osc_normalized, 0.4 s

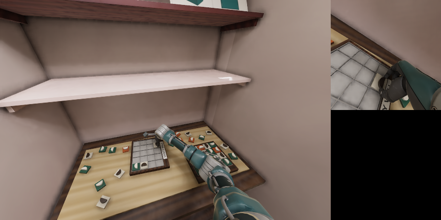R 650 -372 58, 2 4 -100, 90 -44 0, 19, tips 15 23 124, 16 69 125, 7 45 63, -10 43 56, -22 42 50. Base. Camera 127 -59 692, 70 -52 -49, -60 -80 0

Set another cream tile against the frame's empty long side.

[0.001, 0.010, -0.013, 0.000, 0.000, 0.000, 0.66, -0.003, -0.064, 0.012, -0.007, 0.053, 0.013, 0.000, 0.000, 0.000, 0.000, 0.000, 0.000, 0.000, 0.000, 0.000, 0.000, 0.000, 0.000]
